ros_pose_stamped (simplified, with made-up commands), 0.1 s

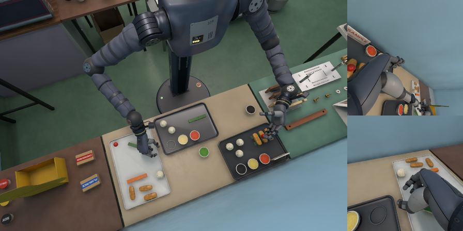R 473 -374 74, 34 47 -82, 81 -59 0, 16, tips 15 24 124, 15 67 125, 7 43 74, -10 40 65, -21 39 59. L 570 152 222, 4 -99 9, -93 0 36, 96, tips 15 12 123, 21 -106 124, 4 -106 125, -13 -107 122, -28 -104 102. Base. Camera 620 -319 1041, -29 10 -95, 36 93 -1
right_pose: {position: {x: 0.4734, y: -0.3741, z: 0.0740}, orientation: {x: -0.849, y: -0.433, z: -0.270, w: 0.139}}
right_gripper: {position: 0.0161}
right_thumb: {thumb_x: 0.0152, thumb_y: 0.0239, thumb_z: 0.1242}
right_index: {index_x: 0.0154, index_y: 0.0667, index_z: 0.1247}
right_middle: {middle_x: 0.0067, middle_y: 0.0432, middle_z: 0.0737}
right_ring: {ring_x: -0.0096, ring_y: 0.0405, ring_z: 0.0652}
right_little: {little_x: -0.0212, little_y: 0.0393, little_z: 0.0589}
left_pose: {position: {x: 0.5702, y: 0.1521, z: 0.2220}, orientation: {x: 0.563, y: -0.368, z: 0.429, w: 0.603}}
left_gripper: {position: 0.0960}
left_thumb: {thumb_x: 0.0150, thumb_y: 0.0120, thumb_z: 0.1231}
left_index: {index_x: 0.0211, index_y: -0.1057, index_z: 0.1242}
left_middle: {middle_x: 0.0040, middle_y: -0.1062, middle_z: 0.1253}
left_ring: {ring_x: -0.0126, ring_y: -0.1069, ring_z: 0.1215}
left_little: {little_x: -0.0281, little_y: -0.1044, little_z: 0.1022}
base: {forward: 0.0000, left: 0.0000, turn_left: 0.000}

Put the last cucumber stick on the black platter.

right_pose: {position: {x: 0.4502, y: -0.4222, z: 0.0734}, orientation: {x: -0.858, y: -0.429, z: -0.252, w: 0.125}}
right_gripper: {position: 0.0127}
right_thumb: {thumb_x: 0.0152, thumb_y: 0.0279, thumb_z: 0.1232}
right_index: {index_x: 0.0154, index_y: 0.0637, index_z: 0.1237}
right_middle: {middle_x: 0.0067, middle_y: 0.0432, middle_z: 0.0727}
right_ring: {ring_x: -0.0096, ring_y: 0.0405, ring_z: 0.0642}
right_little: {little_x: -0.0212, little_y: 0.0393, little_z: 0.0580}
left_pose: {position: {x: 0.5700, y: 0.1521, z: 0.2220}, orientation: {x: 0.564, y: -0.368, z: 0.429, w: 0.602}}
